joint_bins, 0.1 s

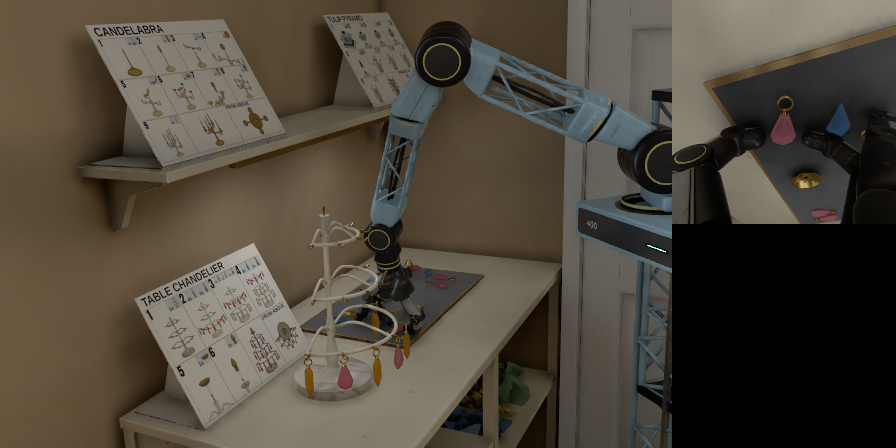R joints 22 57 -17 108 6 20 27, 503 -395 18, -17 -14 -98, 42 -90 6, 42, tips 0 -34 158, 30 116 165, 0 31 161, -30 122 159. Torso joints 652. Base. Camera 1190 1319 788, -29 -92 -26, -95 31 -5

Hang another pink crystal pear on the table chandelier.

128 129 128 127 128 128 128 70 128 128 128 128 128 128 128 128 128 128 128 128 128 128 128 128
